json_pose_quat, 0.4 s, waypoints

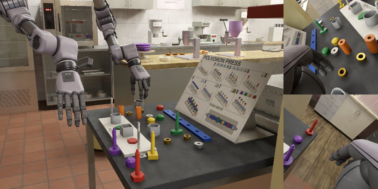R 620 59 124, 0 0 -100, 100 0 0, 96, tips 15 -12 123, 26 105 124, 5 106 125, -16 106 122, -40 102 103. L 264 396 72, 0 0 -100, -99 -16 0, 74, tips 15 -2 124, 25 -91 125, 5 -91 125, -11 -40 66, -27 -38 60. Base. Camera 1428 -49 397, -90 36 -25, 37 93 0
{"right": {"position": [0.620, 0.059, 0.124], "rotation": [0.000, -0.707, -0.707, 0.000], "gripper": 0.096, "thumb": [0.015, -0.012, 0.123], "index": [0.026, 0.105, 0.124], "middle": [0.005, 0.106, 0.125], "ring": [-0.016, 0.106, 0.122], "little": [-0.040, 0.102, 0.103]}, "left": {"position": [0.264, 0.396, 0.072], "rotation": [0.000, 0.761, -0.649, 0.002], "gripper": 0.074, "thumb": [0.015, -0.002, 0.124], "index": [0.025, -0.091, 0.125], "middle": [0.005, -0.091, 0.125], "ring": [-0.011, -0.040, 0.066], "little": [-0.027, -0.038, 0.060]}, "base": [0.000, 0.000, 0.000]}

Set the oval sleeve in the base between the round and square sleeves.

{"left": {"position": [0.254, 0.405, 0.053], "rotation": [0.001, 0.775, -0.632, 0.002], "thumb": [0.015, -0.003, 0.124], "index": [0.025, -0.090, 0.125], "middle": [0.005, -0.090, 0.125], "little": [-0.027, -0.038, 0.059]}}
